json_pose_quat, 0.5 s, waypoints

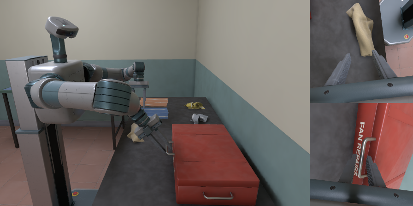R 593 -168 100, 62 0 -79, 79 0 62, 27. L 412 273 161, 0 -26 -97, -100 0 0, 59. Base. Camera 580 -1066 625, -4 95 -31, 100 4 -1
{"right": {"position": [0.593, -0.168, 0.100], "rotation": [0.231, 0.668, 0.669, 0.229], "gripper": 0.027}, "left": {"position": [0.412, 0.273, 0.161], "rotation": [0.090, 0.700, -0.702, 0.093], "gripper": 0.059}, "base": [0.000, 0.000, 0.000]}

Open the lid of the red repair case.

{"right": {"rotation": [0.231, 0.668, 0.669, 0.228], "gripper": 0.021}, "left": {"position": [0.412, 0.273, 0.162]}}
